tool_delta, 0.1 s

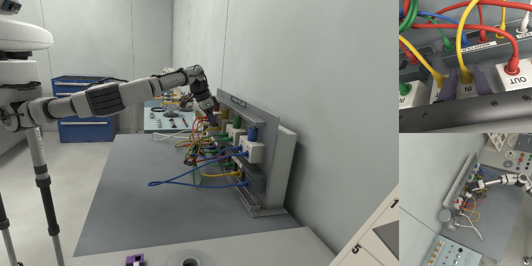R 75 270 933, 41 91 8, -21 1 98, 30. Base. Camera 1240, 2 32 95, 100 -5 0

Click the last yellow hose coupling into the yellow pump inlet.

R500500497500500500500 B500500500
